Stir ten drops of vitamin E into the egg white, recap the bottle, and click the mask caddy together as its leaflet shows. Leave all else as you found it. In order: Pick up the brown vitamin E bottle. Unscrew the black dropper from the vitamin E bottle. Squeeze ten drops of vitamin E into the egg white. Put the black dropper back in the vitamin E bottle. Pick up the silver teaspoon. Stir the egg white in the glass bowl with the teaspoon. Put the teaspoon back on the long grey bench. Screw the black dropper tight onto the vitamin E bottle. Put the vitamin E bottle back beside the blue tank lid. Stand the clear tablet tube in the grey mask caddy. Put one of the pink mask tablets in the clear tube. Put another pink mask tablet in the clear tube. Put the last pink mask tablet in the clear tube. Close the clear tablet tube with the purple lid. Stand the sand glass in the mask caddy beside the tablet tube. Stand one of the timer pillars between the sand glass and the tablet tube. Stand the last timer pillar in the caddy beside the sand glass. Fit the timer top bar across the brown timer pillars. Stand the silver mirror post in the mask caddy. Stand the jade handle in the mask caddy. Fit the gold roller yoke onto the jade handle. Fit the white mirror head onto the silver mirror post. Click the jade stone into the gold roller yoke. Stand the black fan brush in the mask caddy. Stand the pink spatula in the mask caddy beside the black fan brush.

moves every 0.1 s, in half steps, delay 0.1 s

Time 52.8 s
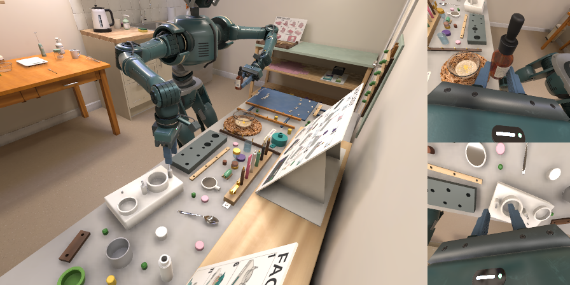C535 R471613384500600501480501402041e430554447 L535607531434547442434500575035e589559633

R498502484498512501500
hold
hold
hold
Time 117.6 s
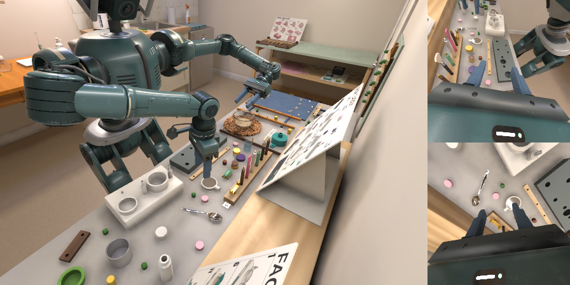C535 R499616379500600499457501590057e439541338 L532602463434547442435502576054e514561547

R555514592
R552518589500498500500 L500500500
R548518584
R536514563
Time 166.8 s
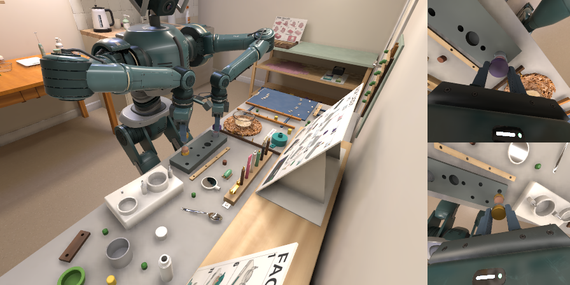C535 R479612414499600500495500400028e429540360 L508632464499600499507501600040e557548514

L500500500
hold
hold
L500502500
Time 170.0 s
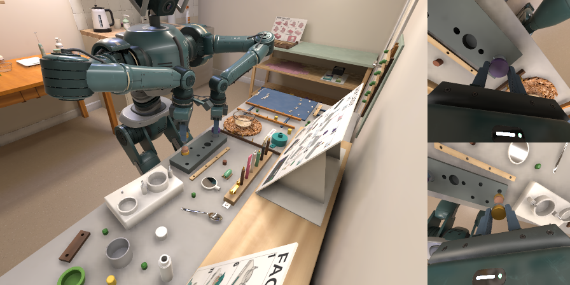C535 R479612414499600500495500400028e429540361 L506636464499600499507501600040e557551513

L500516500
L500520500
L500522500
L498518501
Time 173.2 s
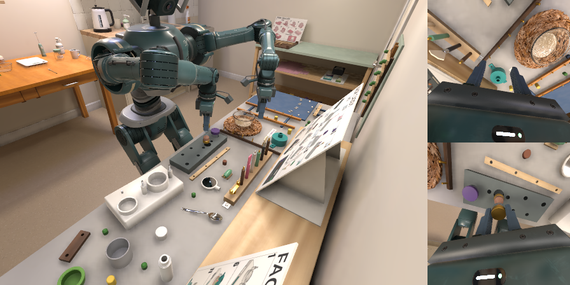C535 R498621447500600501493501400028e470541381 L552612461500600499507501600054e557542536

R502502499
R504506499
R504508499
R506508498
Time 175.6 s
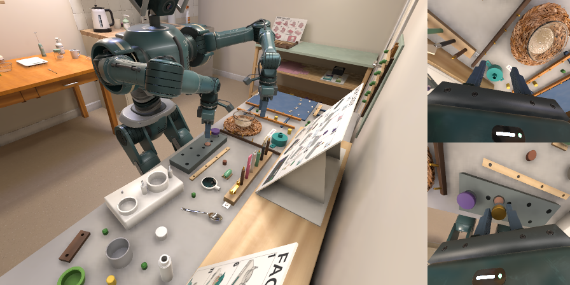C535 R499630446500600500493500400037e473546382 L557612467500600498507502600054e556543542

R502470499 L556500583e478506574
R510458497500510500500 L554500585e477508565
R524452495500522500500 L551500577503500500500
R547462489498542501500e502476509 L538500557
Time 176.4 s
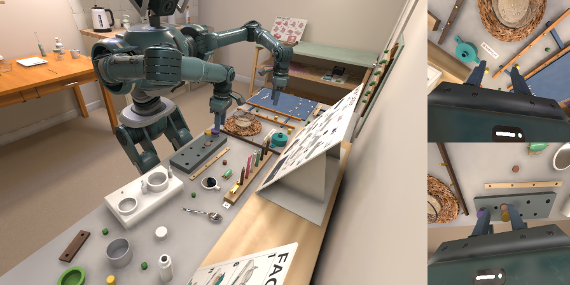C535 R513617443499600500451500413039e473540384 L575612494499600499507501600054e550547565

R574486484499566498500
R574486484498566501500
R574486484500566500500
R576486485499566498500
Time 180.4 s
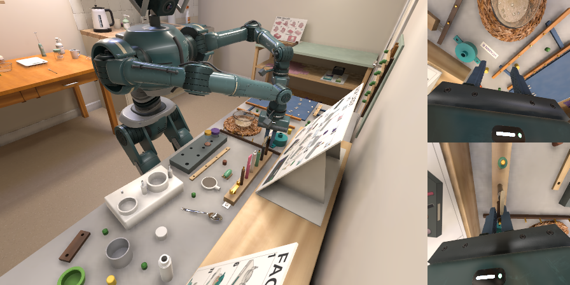C535 R561627432500600500405500532011e491556410 L575612494500600499507501600054e550547565

R461438515501504502500
R429456526501510502500
R412466529500512500500e460432447
R406472531500514500500e459436456
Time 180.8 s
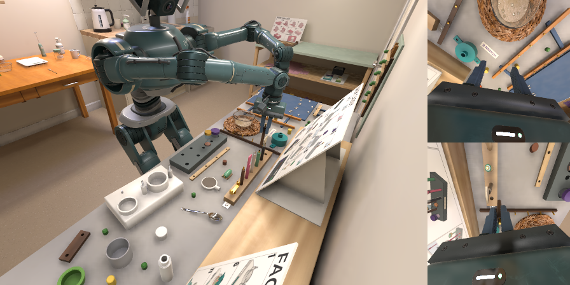C535 R553615435500600501407500536011e487545402 L575612494500600499507501600054e550547565

R404476533501514502500
R406478531501512502500
R407478530500512503500
R406476531500514503500
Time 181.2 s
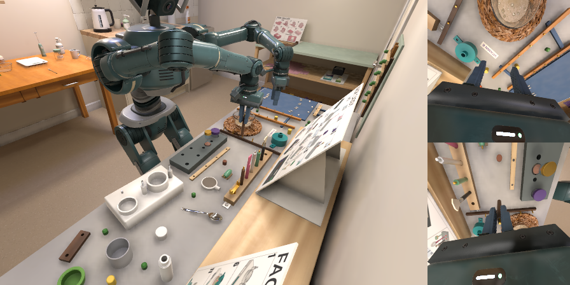C535 R532609442501600501410500544011e478532394 L575612494500600499507501600054e550547565

R405476534501514502500
R409482532500512500500
R425514527500510500500e487476502
R445550520501508502500e504496509
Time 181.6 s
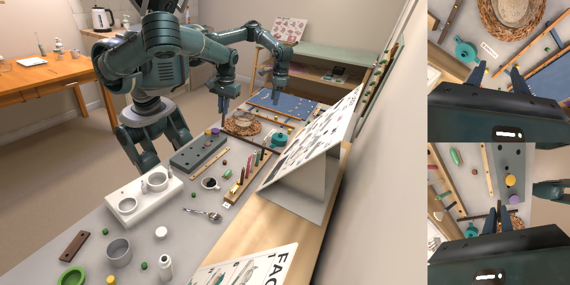C535 R511604450500600500415500553011e471524391 L575612494500600499507501600054e550547565

R470566510e518516511
R491566504e524528509
R498552501500500500500
R500536500
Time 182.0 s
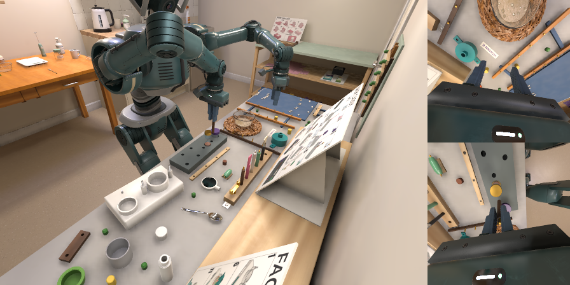C535 R504617452499600501417499556011e474526393 L575612494500600499507501600054e550547565

R500518500
hold
hold
R500500500
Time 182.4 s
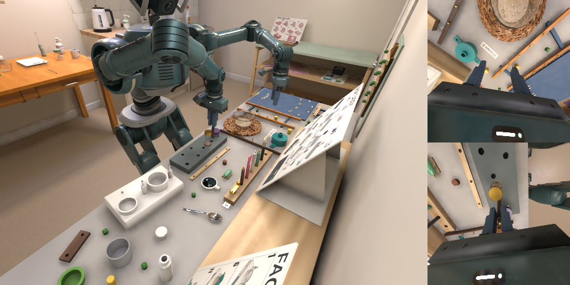C535 R504622452500600501417499556011e476528394 L575612494500600499507501600054e550547565

hold
hold
R500502500
R500506497
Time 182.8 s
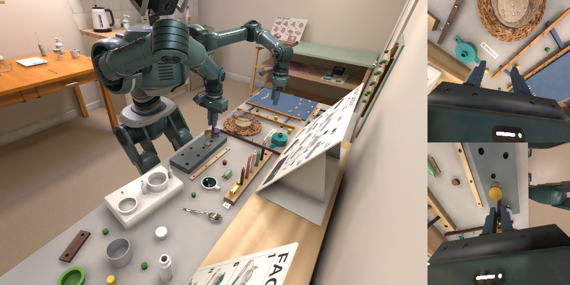C535 R504622452500600501417499556011e476528394 L575612494500600499507501600054e550547565

R502510496
R502510496
R500510497
R500510497
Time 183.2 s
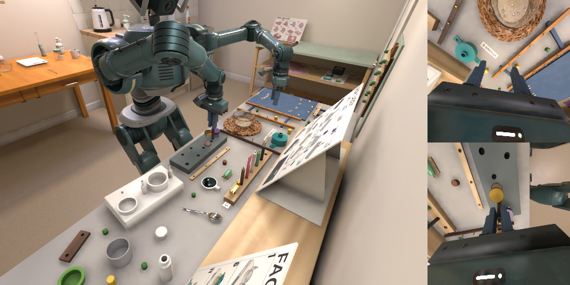C535 R504624452500600501417499556011e476529394 L575612494500600499507501600054e550547565

R502512499
R500512500
R500510500
R500514500
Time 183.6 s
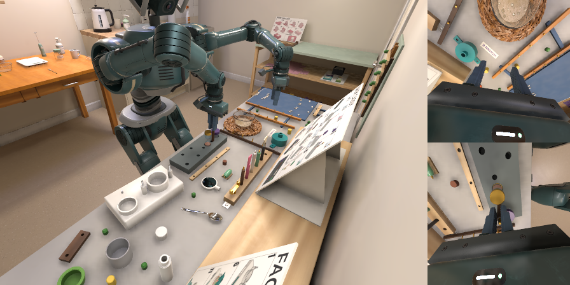C535 R504626451500600501417500556011e477530394 L575612494500600499507501600054e550547565

R500500500
hold
hold
hold
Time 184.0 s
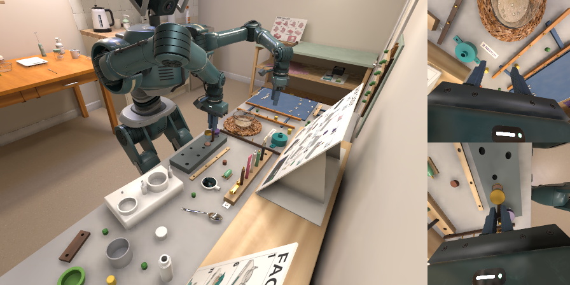C535 R504626451500600501417499556011e477530394 L575612494500600499507501600054e550547565

hold
hold
hold
R497500500
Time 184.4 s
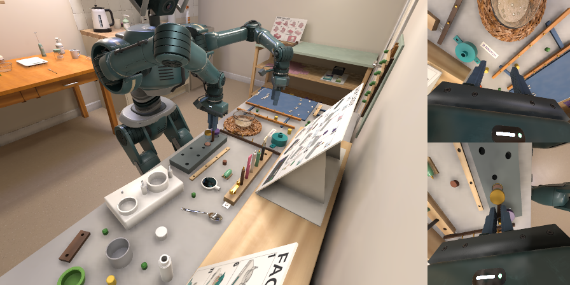C535 R504626451500600501417500556011e477530394 L575612494500600499507501600054e550547565

R496502498
R497506500
R497512500
R499516498
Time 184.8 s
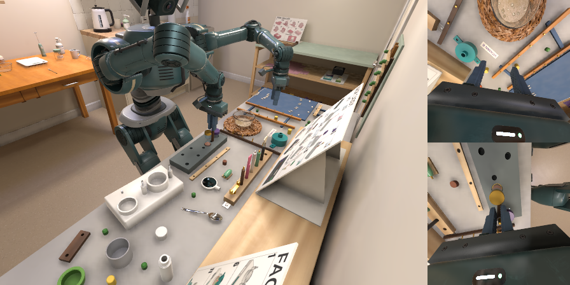C535 R504626451500600501417500556011e476530393 L575612494500600499507501600054e550547565

R500500500
hold
hold
hold
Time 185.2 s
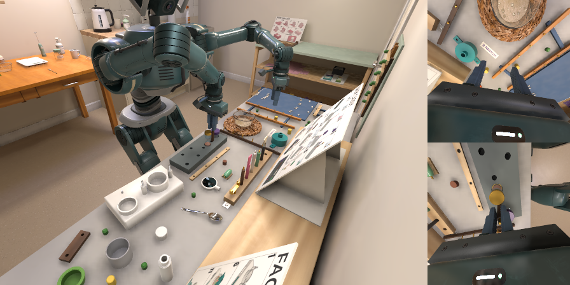C535 R504626451500600501417499556011e477530393 L575612494500600499507501600054e550547565

hold
hold
R498500497
R494502495
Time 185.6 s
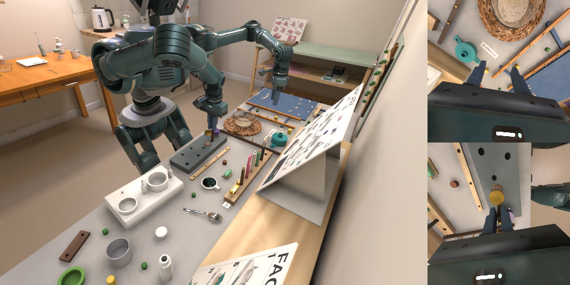C535 R504626451500600501417499556011e477530393 L575612494500600499507501600054e550547565

R491502494
R491502492
R498502494
R504502495
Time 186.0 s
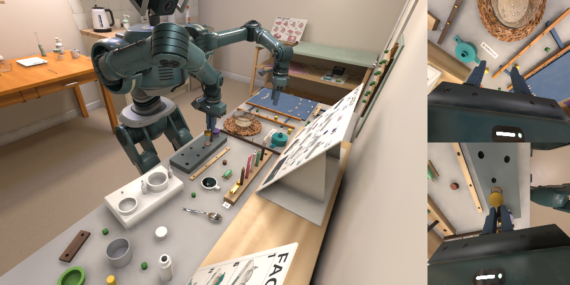C535 R502626450500600502417499556011e475530392 L575612494500600499507501600054e550547565

R505504496
R506504498
R504504502
R504504505
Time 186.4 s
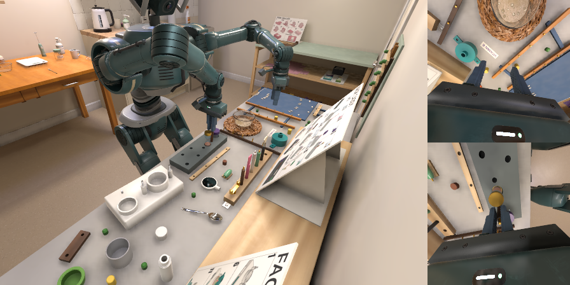C535 R503626450499600501417499556011e476531392 L575612494500600499507501600054e550547565

R502504506
R498502504
R495500504
R495500504
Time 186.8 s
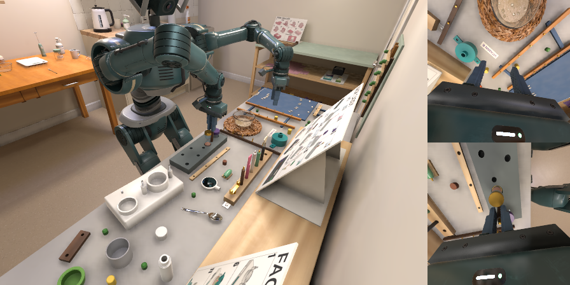C535 R503626451499600500417500556011e477531393 L575612494500600499507501600054e550547565

R494500499
R493500498
R495500496
R496500495
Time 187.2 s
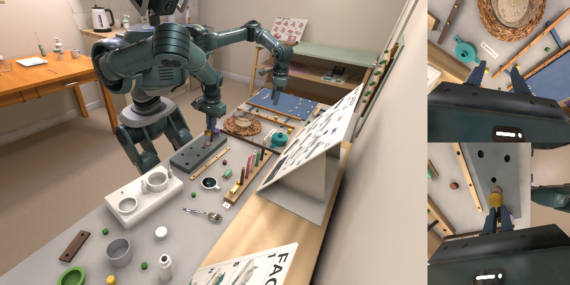C535 R502626451501600500417501556011e476530393 L575612494500600499507501600054e550547565

R500500497
R502504499
R500508500
R500510500
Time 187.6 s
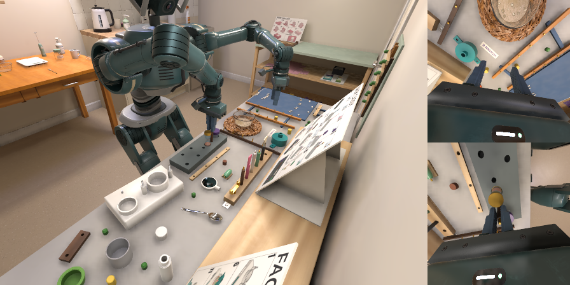C535 R503627450500600501417499556011e476531392 L575612494500600499507501600054e550547565

R500510500
R500512500
R500512500
R500512500
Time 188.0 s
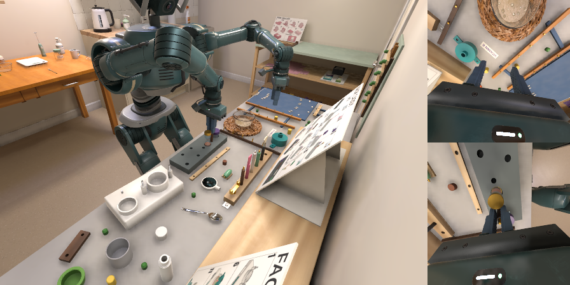C535 R503629450500600501417499556011e477533393 L575612494500600499507501600054e550547565

R500510500
R500508500
hold
hold
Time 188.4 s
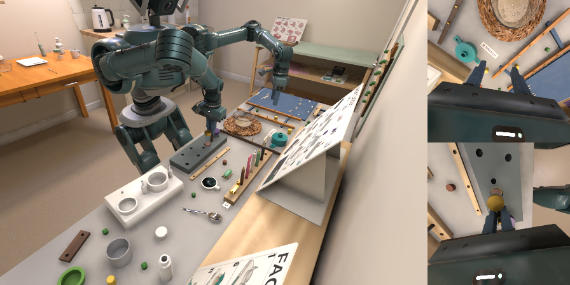C535 R503631450500600501417499556011e478533393 L575612494500600499507501600054e550547565

R499502498
R499502498500500500514
hold
hold
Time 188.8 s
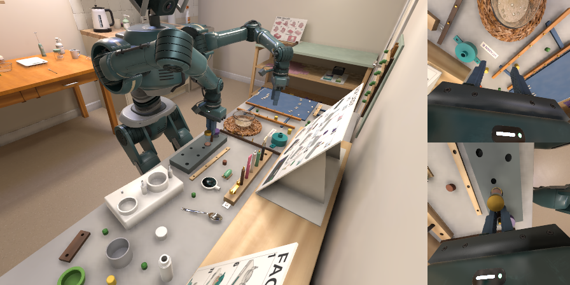C535 R503631450500600501417499556012e478533393 L575612494500600499507501600054e550547565

hold
R500496500
R500482500
R500464500500500500516
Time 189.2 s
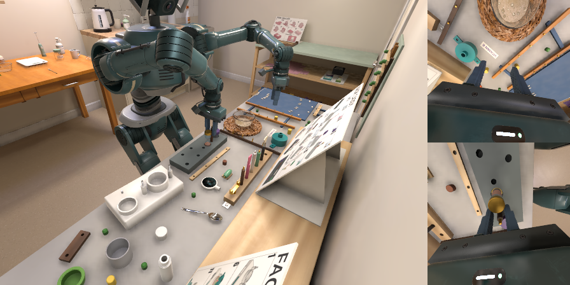C535 R502631450500600501417499556025e478533393 L575612494500600499507501600054e550547565

R500442497
R504430489500498500500
R519448455500490500500
R532474420500480500500e457500453
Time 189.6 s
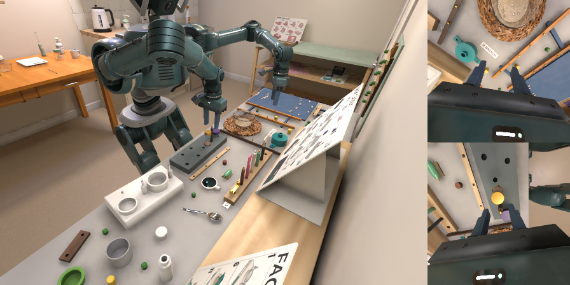C535 R503619449500600501417500556041e473527390 L575612494500600499507501600054e550547565

R539488403500476500500e457510450
R541490399500476500500e459516453
R539490400500476500500
R541492401498474501500
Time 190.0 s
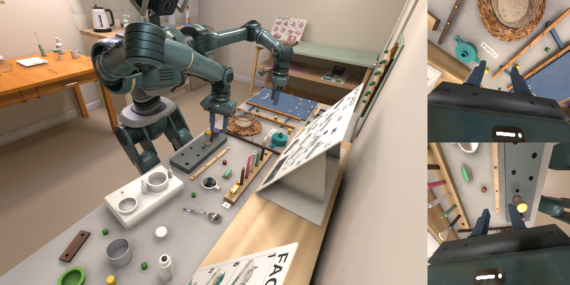C535 R512614427500600501408500539041e461530377 L575612494500600499507501600054e550547565

R541492401497474500500
R541490401499476498500
R541492401500476500500
R540498404500476500500
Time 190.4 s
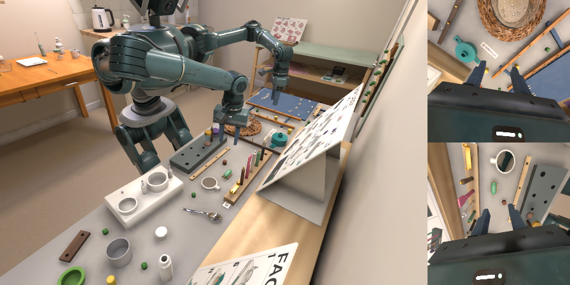C535 R519612407500600500403500523041e457534373 L575612494500600499507501600054e550547565

R532514420499480498500
R523526445499484498500
R513532470e508514501
R506532491
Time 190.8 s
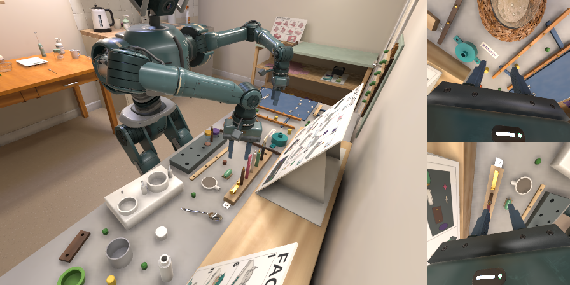C535 R527615389500600501400500507041e457541370 L575612494500600499507501600054e550547565

R502518499
hold
hold
hold
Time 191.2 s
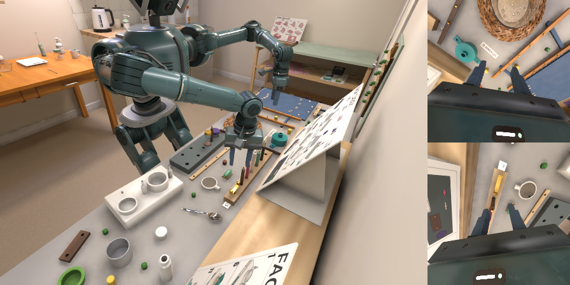C535 R527619388500600500400500507041e457541371 L575612494500600499507501600054e550547565

hold
R515508504500500500484
R528516504
R522534503
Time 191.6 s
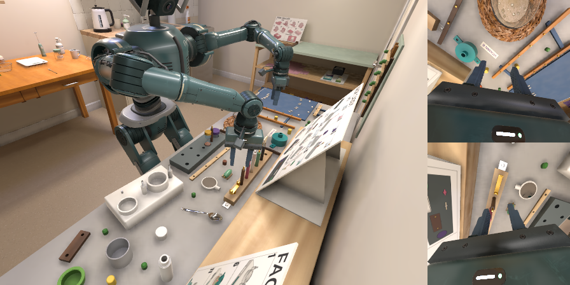C535 R528619388500600500400500507035e459542371 L575612494500600499507501600054e550547565

R512546503
R506546501
R502538499
R500522500
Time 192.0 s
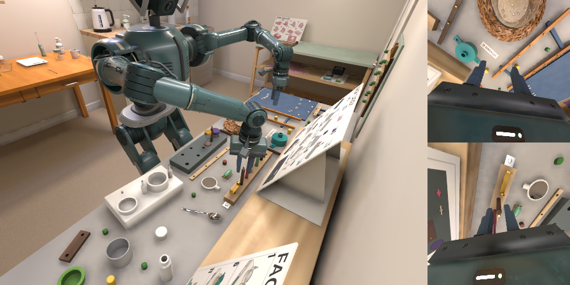C535 R532628389500600500400500507025e463547373 L575612494500600499507501600054e550547565

hold
hold
R500498500500500500476
hold
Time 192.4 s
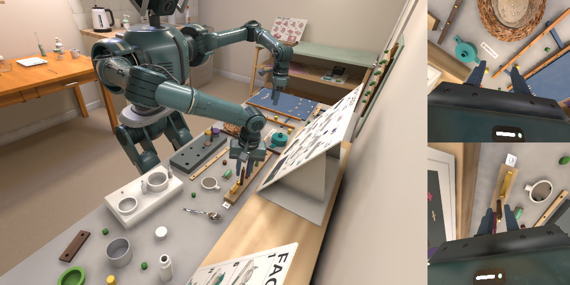C535 R532631389500600500400500507025e463549373 L575612494500600499507501600054e550547565

hold
hold
hold
hold
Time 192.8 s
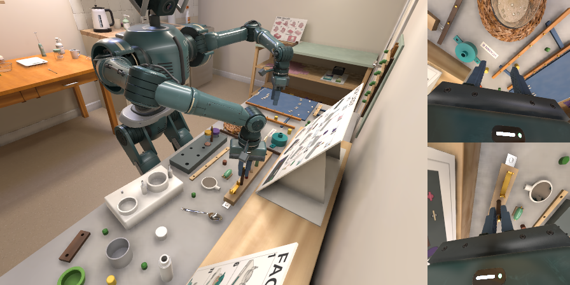C535 R532631389500600500400500507011e463549373 L575612494500600499507501600054e550547565

hold
hold
R500484500
R500464500
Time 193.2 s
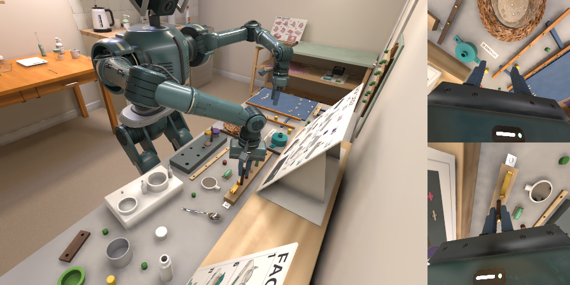C535 R532631389500600500400500507011e463549373 L575612494500600499507501600054e550547565

R501438502
R501418502
R500402500e485450504
R500396503500498500500e486446508
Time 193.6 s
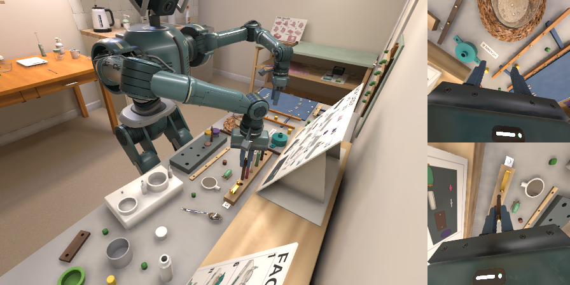C535 R532618389500600500400500507011e461543373 L575612494500600499507501600054e550547565

R493404510500492500500
R484420522500482500500
R472452536500458500500
R463484548501434502500
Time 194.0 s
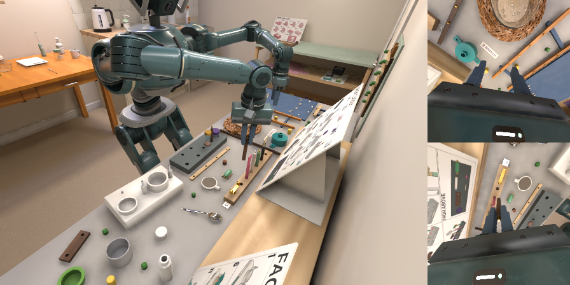C535 R530597392501600500400501500011e457532374 L575612494500600499507501600054e550547565

R458502560501422502500
R452510566500420500500e487498492
R449514569500420500500e491498494
R451512567501420502500e495500496
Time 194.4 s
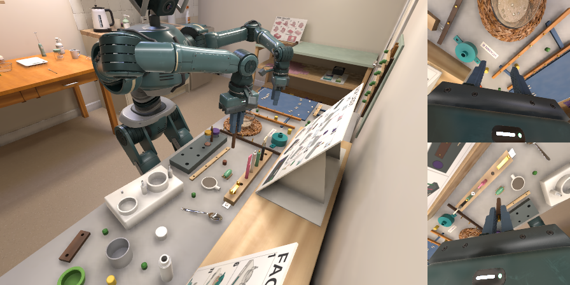C535 R521596405500600500415500447011e454531372 L575612494500600499507501600054e550547565

R450514566501420502500
R451512567501418502500
R451512567501418502500
R451514567503420500500e516506508
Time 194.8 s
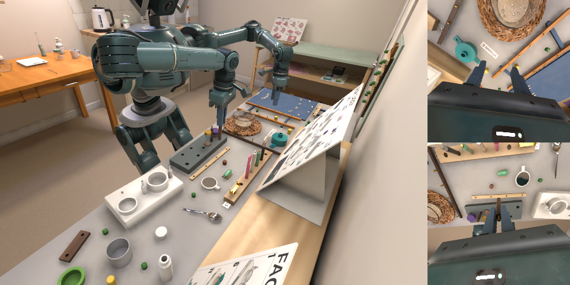C535 R510599420500600499463499407011e453532371 L575612494500600499507501600054e550547565

R451516567503420500500e517502510
R451518565500422500500
R460534553500436500500
R472552539501456502500
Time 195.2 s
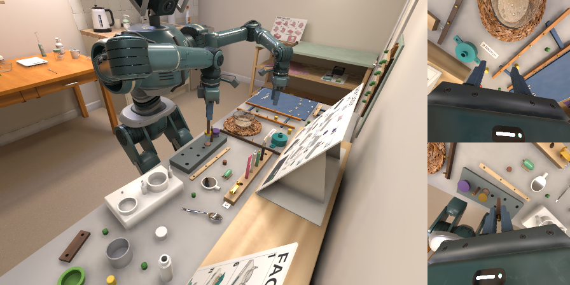C535 R499602435500600499524499403011e458533374 L575612494500600499507501600054e550547565

R486568518501478502500
R496574505
R498560501
R500540500e510516503
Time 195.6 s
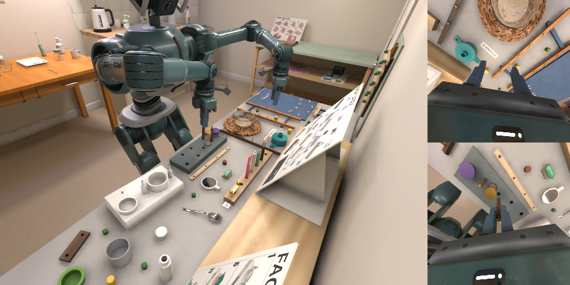C535 R495616440499600500544500410011e464541375 L575612494500600499507501600054e550547565

R500520500
hold
hold
hold
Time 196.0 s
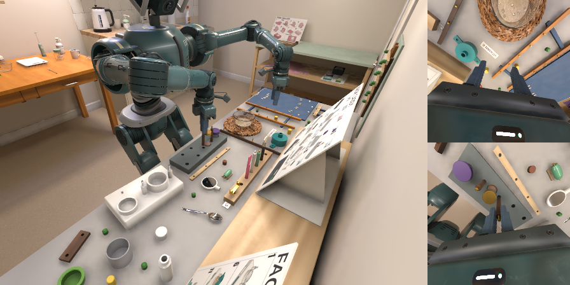C535 R495622440499600500543500410011e465544375 L575612494500600499507501600054e550547565

hold
R502502499
R502506499
R500510500
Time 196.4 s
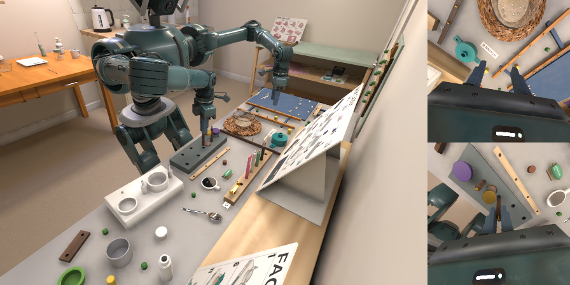C535 R495622440499600500543500410011e465544375 L575612494500600499507501600054e550547565

R501512502
R503512500
R502512499
R500510500
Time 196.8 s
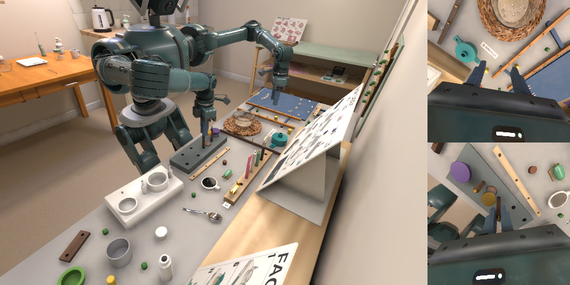C535 R496625440499600500543500410011e466545376 L575612494500600499507501600054e550547565

R500510500
R500512500
R500512500
R500512500
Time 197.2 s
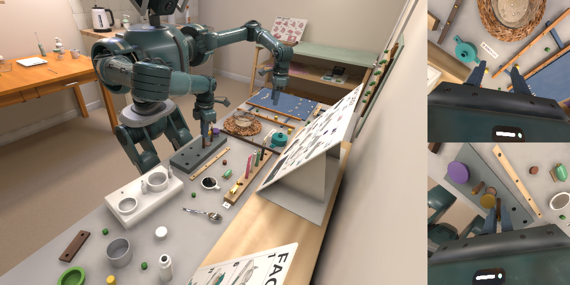C535 R496627440499600500543500410011e466547376 L575612494500600499507501600054e550547565

R500510500
R500510500
R500512500
R500510500
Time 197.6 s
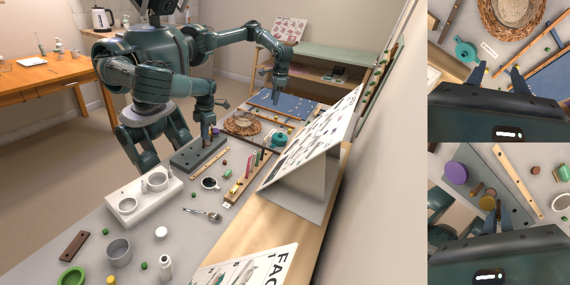C535 R496629440499600500543500410011e467548376 L575612494500600499507501600054e550547565

R500506500
hold
hold
R500502500500500500514
